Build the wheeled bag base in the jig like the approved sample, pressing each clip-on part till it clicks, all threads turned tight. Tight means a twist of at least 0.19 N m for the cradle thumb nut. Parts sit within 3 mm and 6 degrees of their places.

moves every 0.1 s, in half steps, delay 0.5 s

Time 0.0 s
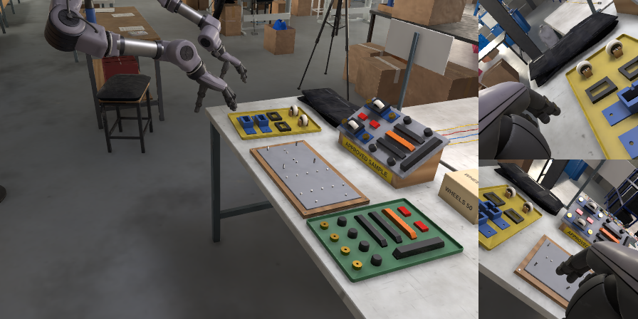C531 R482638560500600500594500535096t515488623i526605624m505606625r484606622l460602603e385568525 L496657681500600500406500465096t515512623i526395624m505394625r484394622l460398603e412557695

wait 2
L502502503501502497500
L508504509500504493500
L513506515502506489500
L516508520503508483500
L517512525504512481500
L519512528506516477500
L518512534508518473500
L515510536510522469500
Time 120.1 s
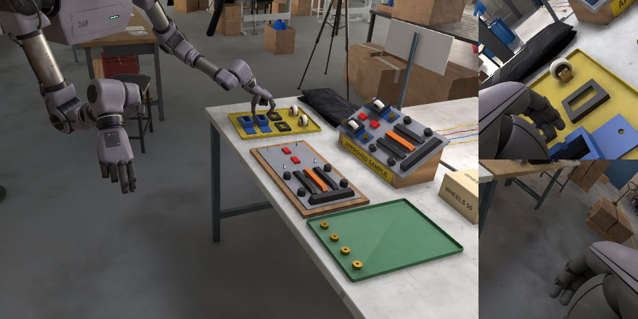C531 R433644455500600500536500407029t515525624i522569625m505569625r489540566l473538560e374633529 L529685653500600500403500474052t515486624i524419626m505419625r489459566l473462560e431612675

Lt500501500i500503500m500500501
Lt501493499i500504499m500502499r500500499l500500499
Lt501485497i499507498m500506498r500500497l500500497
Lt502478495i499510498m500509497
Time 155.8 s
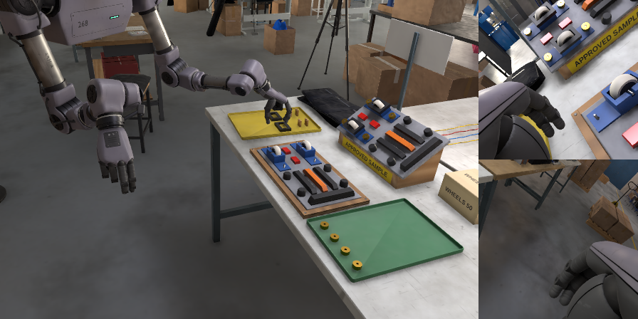C531 R433644454500600500536500407029t515525624i522569625m505569625r489540566l473538560e374633529 L541668607502600500405501470058t515490624i524417626m505417626r489460566l473462559e441630631

L507510605502502502500
L507512603
L508516599500502500500
L508524601
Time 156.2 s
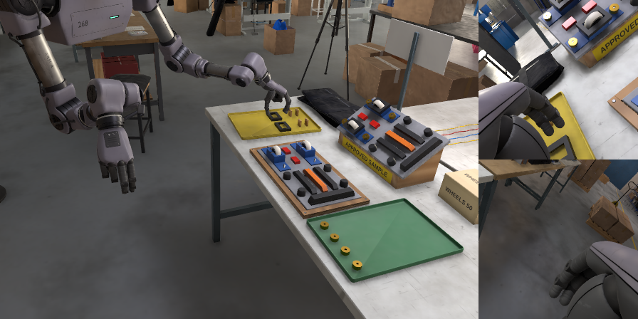C531 R433644455500600500536500407029t515525624i522569625m505569625r489540566l473538560e374633529 L542669630501600500404501471060t515491624i524416625m505416626r489460566l473462559e442622654

L506532587
L506540567500500500500
L502538536
L501528510
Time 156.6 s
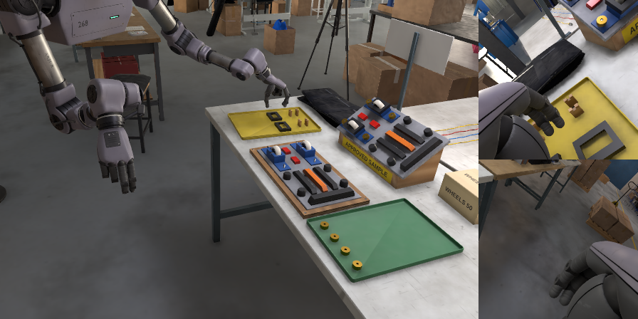C531 R433644455500600500536500407029t515525624i522569625m505569625r489540566l473538560e374633529 L544671652500600500404500473060t515491624i524416625m505416626r489460566l473462559e443610673

L500516500
hold
L500500500
hold
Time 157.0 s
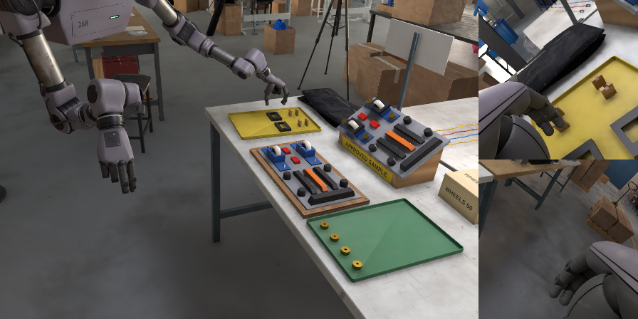C531 R433644455500600500536500407029t515525624i522569625m505569625r489540566l473538560e374633529 L545678670500600500404500473060t515491624i524416625m505416626r489460566l473462559e444604678

hold
hold
L500518498
L498538496
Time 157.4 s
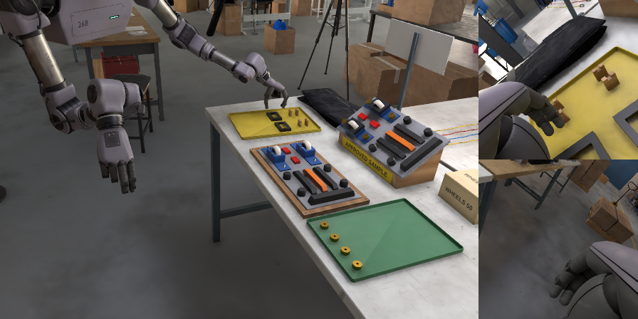C531 R433644455500600500536500407029t515525624i522569625m505569625r489540566l473538560e374633529 L545681672500600500404500474060t515491624i524416625m505416626r489460566l473462559e444607676

L496546496
L498542498t500497500i500501500m500502500
L500528500t500493500i500505500m500505500
L502518500m500505500
L502510500t500495500i500505500m500505500
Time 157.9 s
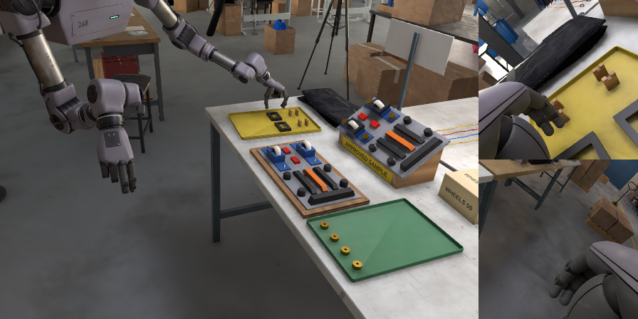C531 R433644455500600500536500407029t515525624i522569625m505569625r489540566l473538560e374633529 L545683672500600500404500473060t515491624i524416625m505416626r489460566l473462559e444608674

Lt500496500i500505500m500506500
Lt500501500i500505500
Lt500498500i500501500m500502499
Lt501489499i500503499m500504498r500500498l500500499
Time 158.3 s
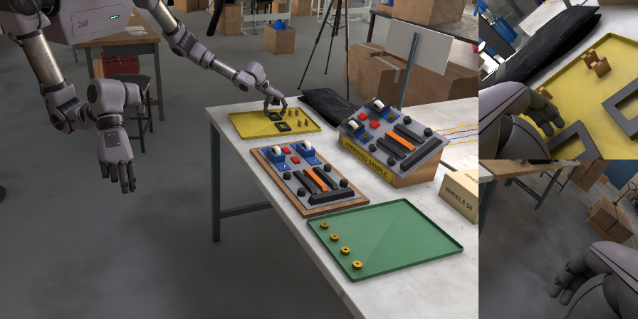C531 R433644455500600500536500407029t515525624i522569625m505569625r489540566l473538560e374633529 L545691671500600500404500473056t515489624i524417625m505418626r489460566l473462559e445613668

Lt502480497i500506499m500507498r500500497l500500497
L500498500t502478497i499508499m500509498
L500486500t501479496i499510499m500510498r500500497
L500472496i499511498m500511497r500500497l500500498
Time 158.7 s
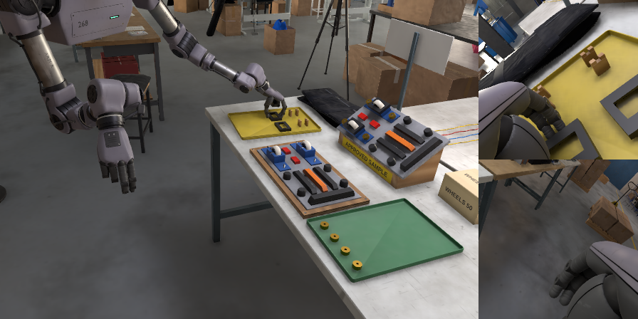C531 R433644455500600500536500407029t515525624i522569625m505569625r489540566l473538560e374633529 L545693671500600500404500473048t515486624i523422626m505423626r489460566l473462559e445614667

L506458474l500500498
L513448447r500500497l500500498
L519450421500498500500l500499498
L522458407
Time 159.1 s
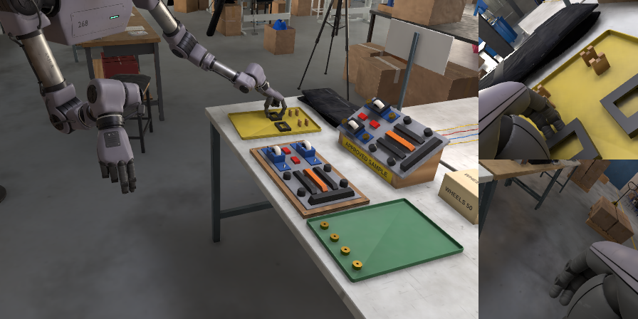C531 R433644455500600500536500407029t515525624i522569625m505569625r489540566l473538560e374633529 L545692671500600500404500473046t515483624i523422625m505422625r489460563l473462557e445614667

L523466399500498502500i499510499r500499497l500499498
L522470401500496502500
L525472399
L522476401500498500500t502480496r500499499l500499498
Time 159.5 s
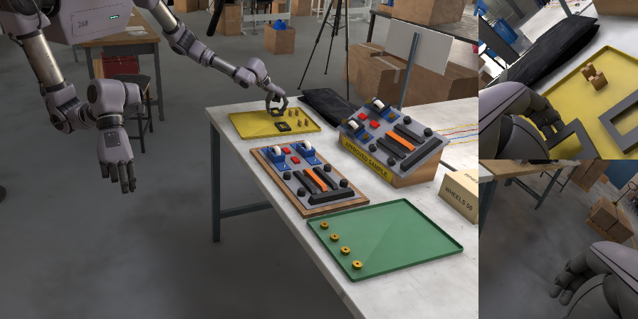C531 R433644455500600500536500407029t515525624i522569625m505569625r489540566l473538560e374633529 L546684666500600500404500473045t514483624i523423625m505423625r489460560l473462555e444611670

L523478399500498500500
L525480397500498500500
L525482399500498500500
L523482399500496500500
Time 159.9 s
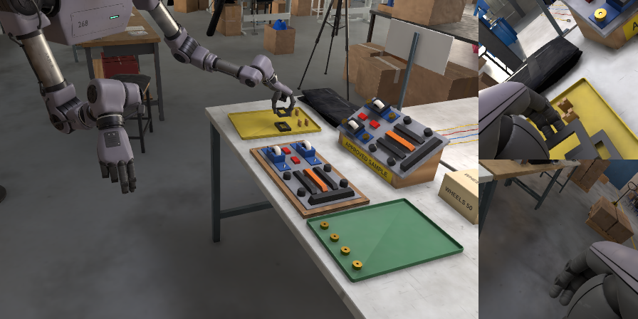C531 R433644455500600500535500407029t515525624i522569625m505569625r489540566l473538560e374633529 L551676645500600500404500471045t514483624i523423625m505423625r488459557l473461552e448618658

L523484399
L523488399500498500500
L523492399500498500500
L522498401
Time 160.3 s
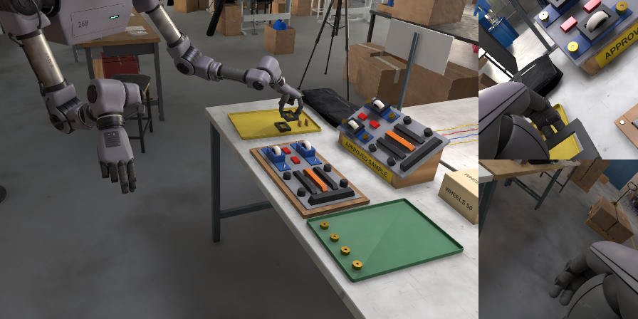C531 R433644455500600500535500407029t515525624i522569625m505569625r489540566l473538560e374633529 L556671623500600500405500469045t514483624i523423625m505423625r488458556l472460551e454623638

L522512409500498498500
L517524429
L509530458500498500500
L503528486
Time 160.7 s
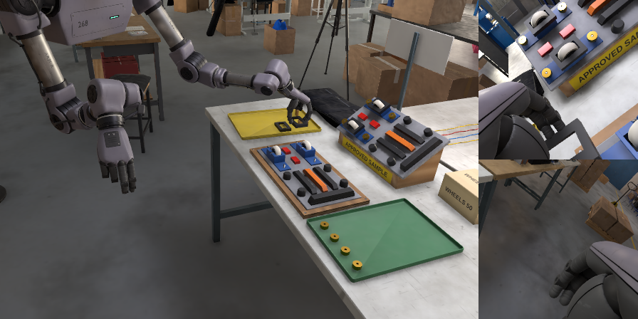C531 R433644455500600500535500407029t515525624i522569625m505569625r489540566l473538560e374633529 L562668601500600500406500467045t514483624i523423625m505423625r488458556l472460551e460622617

L500516500
L498506502
hold
hold
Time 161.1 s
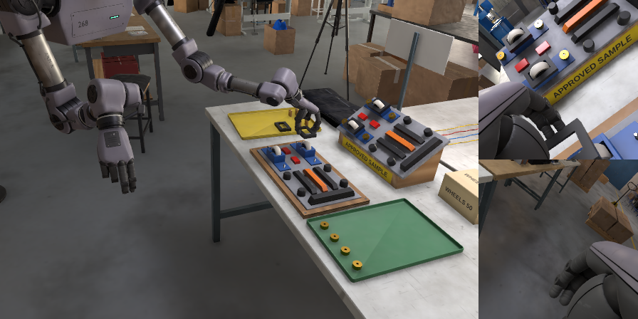C531 R433644455500600500536500407029t515525624i522569625m505569625r489540566l473538560e374633529 L566670582500600500406500466045t514483624i523423625m505423625r488458556l472460551e466616600

L500514500494498494500
L500528500489498487500
L496530502491498485500
L496522502497500488500
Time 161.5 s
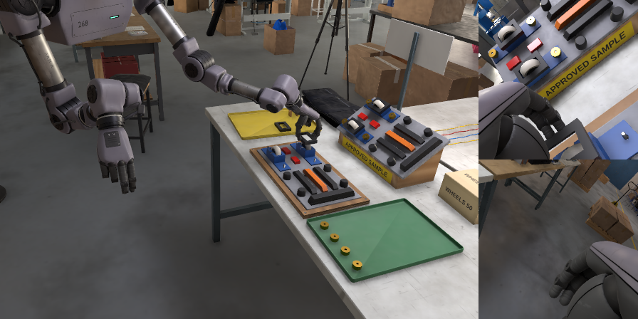C531 R433644455500600500536500407029t515525624i522569625m505569625r489540566l473538560e374633529 L567674580500600500406500465045t514483624i523423625m505423625r488458556l472460551e467614598

L498514500498500494500t503479496m500511498r500499500
L500510500
L504504498
L506500496
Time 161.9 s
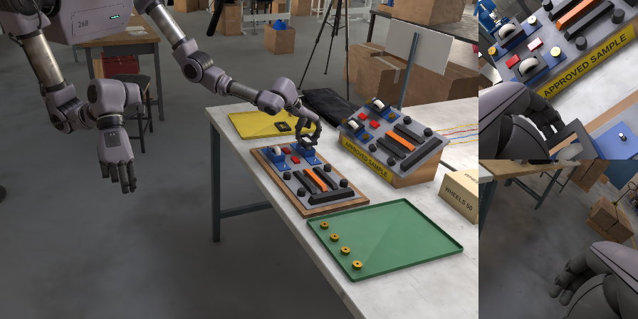C531 R433644455500600500536500407029t515525624i522569625m505569625r489540566l473538560e374633529 L567676580504600496407503464045t514483624i523423625m505423625r488458556l472460551e465616599

L506502496502500504500
L504504498501500508500
L504504498501500510500
L500506500501500510500
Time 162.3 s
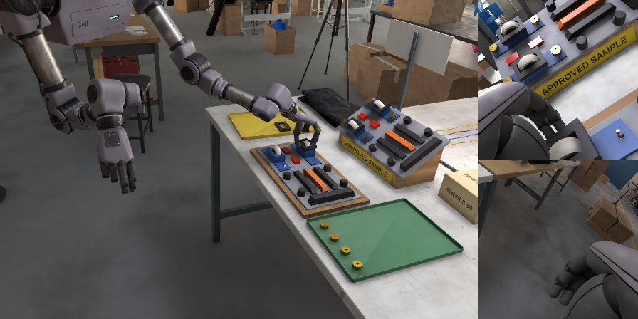C531 R433644455500600500536500407029t515525624i522569625m505569625r489540566l473538560e374633529 L566680580510599495407507464045t515483624i523423625m505423625r488457556l472460551e463618600

hold
hold
hold
hold
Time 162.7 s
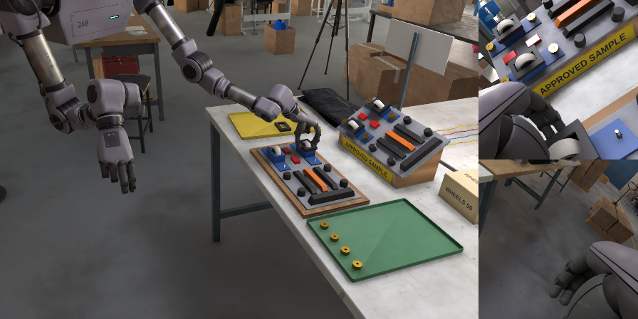C531 R433644455500600500536500407029t515525624i522569625m505569625r489540566l473538560e374633529 L567681580507600495407505464045t515484624i523423625m505423625r488457556l472460551e465616599

L498510500t503474494i499513498m500513497
L492522499t504460486i498521495m500520493l500500501
L486534499t505453481i498525493m500524491
L478546501t506452480i498526493m500525491
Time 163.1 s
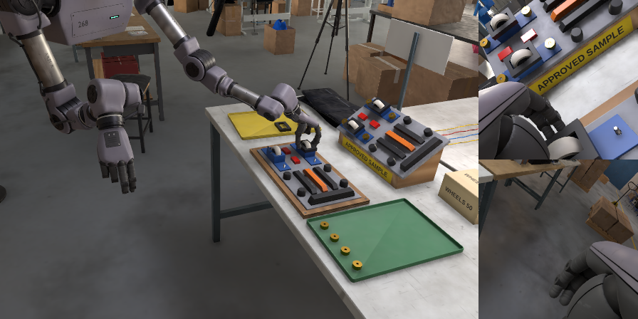C531 R433644455500600500536500407029t515525624i522569625m505569625r489540566l473538560e374633529 L567681580502600496407501464045t515484624i523423625m505423625r488457556l472460551e467614598

L476546502t506452481
Ll500500499
hold
L474542502502500506500
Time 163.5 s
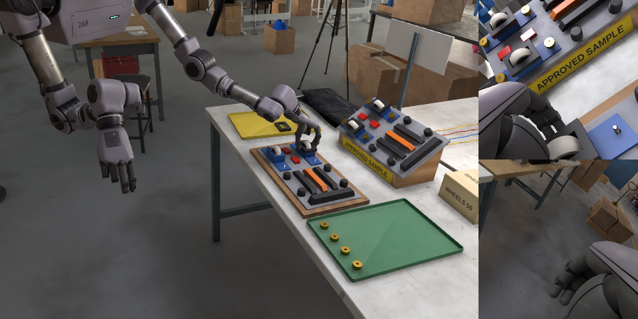C531 R433644455500600500536500407029t515525624i522569625m505569625r489540566l473538560e374633529 L567682580503600496407501464045t515483624i523423625m505423625r488457556l472460551e467614597

hold
L476538500t504462488i498519496m500518495
L488522501t501486498i499506499m500507499
L500506500t500501500i500499500m500501500
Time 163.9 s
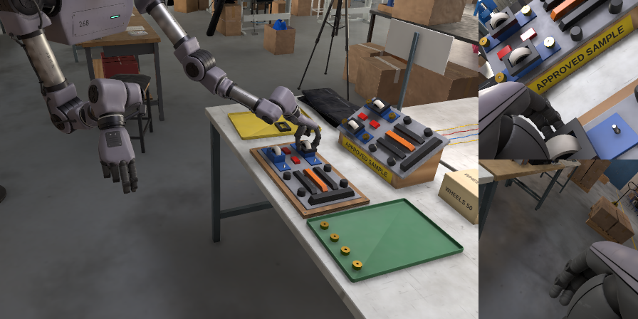C531 R434644455500600500536500407029t515525624i522569625m505569625r489540566l473538560e374632529 L567684580505600496407503464044t514484624i523424625m505425624r488457556l472460551e467614598

L500504498m500499500
L500504498i500499500
Lt500499500i500499500m500499500
Lt501501500i500497500m500497500
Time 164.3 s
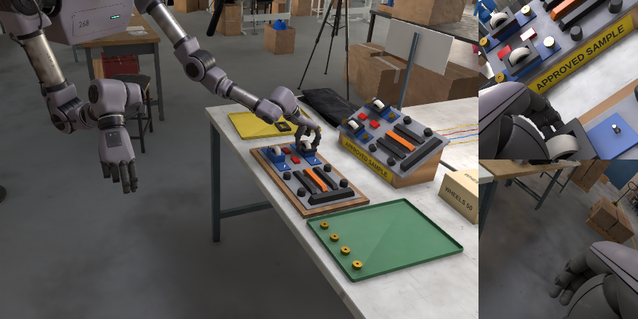C531 R434644455500600500536500407029t515525624i522569625m505569625r489540566l473538560e374633529 L567683580504600496407502464044t514484624i523424625m505424624r488457556l472460550e467614597

Lt501506500i501493501m500493501r500501503l500501503
L500498500t501507500i501492501m500491501r500501505l500501504
L500486500t501504500i500495500m500494500r500501505l500501504
L500472506t500500501i500500499m500499500r500501505l500501505
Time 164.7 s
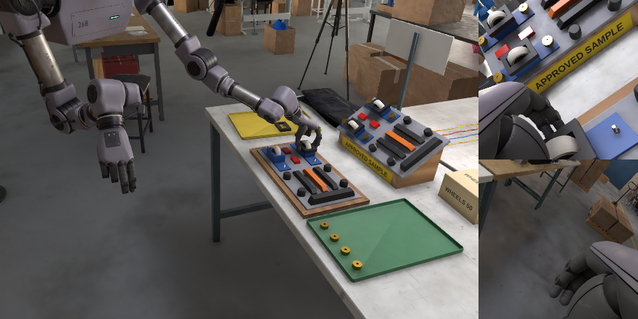C531 R433644455500600500536500407029t515525624i522569625m505569625r489540566l473538560e374633529 L568684580502600497407501464049t514487624i523423625m505423624r488457556l472460550e469612597

L494458526t500498500r500501505l500501504
L491450548502502500500t500499500i500501500r500501504l500501504
L483456573502504500500i500499501r500501503
L480470589502506502500
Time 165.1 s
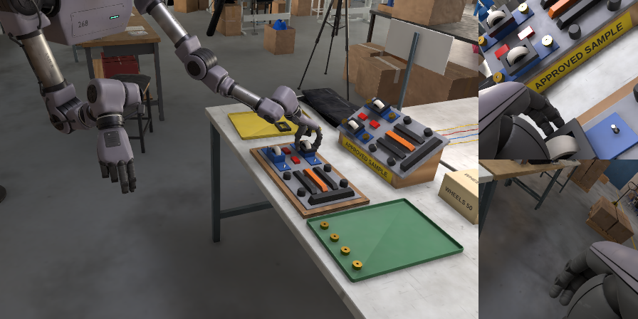C531 R433644455500600500536500407029t515525624i522569625m505569625r489540566l473538560e374633529 L568683580502600496407500464061t515492624i524415626m505415625r488458560l473461554e469612596

L478482597
L480490595502504502500
L478496599502504500500
L478502599502504500500
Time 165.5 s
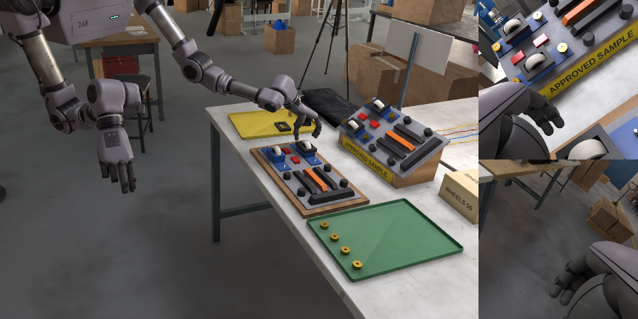C531 R433644455500600500536500407029t515525624i522569625m505569625r489540566l473538560e374633529 L566674587502600497406501465060t515491624i524416625m505416625r489459565l473462558e465617602

L480506599500504502500
L480508599500504502500
L480514599502504500500
L478522593502504500500
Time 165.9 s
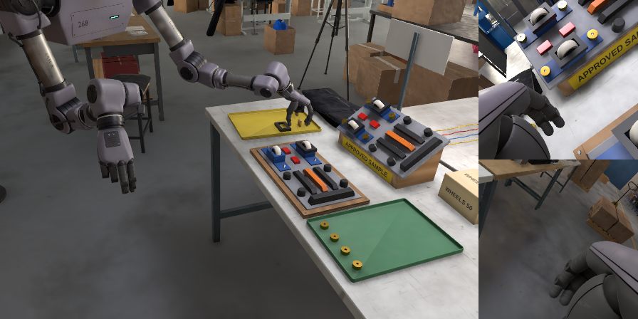C531 R433644455500600500536500407029t515525624i522569625m505569625r489540566l473538560e374633529 L561670608501600498405500468060t515491624i524415626m505416625r489460566l473462559e459623621

L481532581
L486538563500502500500
L494536534
L497528510
